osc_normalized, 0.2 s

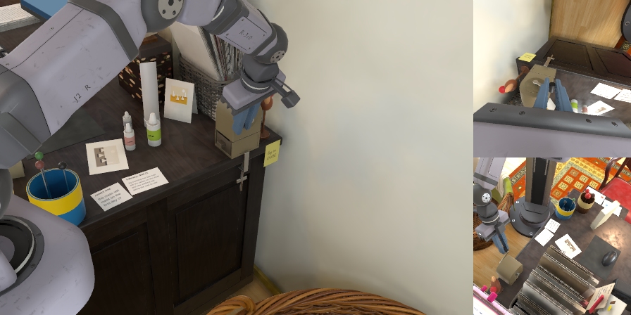R 665 -29 124, 29 28 -91, -90 40 -17, 15. Camera -105 -393 694, 71 34 -61, 47 -88 5

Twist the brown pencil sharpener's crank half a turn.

[0.062, -0.030, 0.110, 0.000, 0.000, 0.000, 0.85]
